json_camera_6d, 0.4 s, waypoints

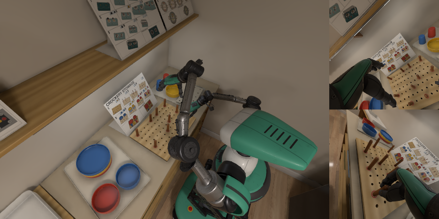R 186 56 1186, -14 67 73, -95 12 -29, 7, tips 15 38 125, 21 58 126, 2 62 126, -10 40 66, -22 39 60. L 40 -98 840, -4 66 75, 83 44 -34, 96, tips 15 12 123, 21 -106 124, 4 -106 125, -13 -107 122, -28 -104 102. Base. Camera 1895, 4 -65 -75
{"right": {"position": [0.186, 0.056, 1.186], "rotation": [0.285, 0.732, -0.619, -0.948, 0.121, -0.293], "gripper": 0.007, "thumb": [0.015, 0.038, 0.125], "index": [0.021, 0.058, 0.126], "middle": [0.002, 0.062, 0.126], "ring": [-0.010, 0.040, 0.066], "little": [-0.022, 0.039, 0.060]}, "left": {"position": [0.040, -0.098, 0.840], "rotation": [0.552, -0.614, 0.563, 0.833, 0.436, -0.341], "gripper": 0.096, "thumb": [0.015, 0.012, 0.123], "index": [0.021, -0.106, 0.124], "middle": [0.004, -0.106, 0.125], "ring": [-0.013, -0.107, 0.122], "little": [-0.028, -0.104, 0.102]}, "base": [0.000, 0.000, 0.000]}

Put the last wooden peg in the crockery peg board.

{"right": {"position": [0.186, 0.056, 1.186], "rotation": [0.285, 0.732, -0.619, -0.948, 0.122, -0.292], "gripper": 0.011, "thumb": [0.015, 0.035, 0.125], "index": [0.021, 0.061, 0.125], "middle": [0.002, 0.063, 0.126], "ring": [-0.010, 0.040, 0.067], "little": [-0.021, 0.039, 0.060]}, "left": {"position": [0.040, -0.098, 0.840], "rotation": [0.552, -0.614, 0.564, 0.833, 0.436, -0.341], "gripper": 0.096, "thumb": [0.015, 0.012, 0.123], "index": [0.021, -0.106, 0.124], "middle": [0.004, -0.106, 0.125], "ring": [-0.013, -0.107, 0.122], "little": [-0.028, -0.104, 0.102]}, "base": [0.000, 0.000, 0.000]}
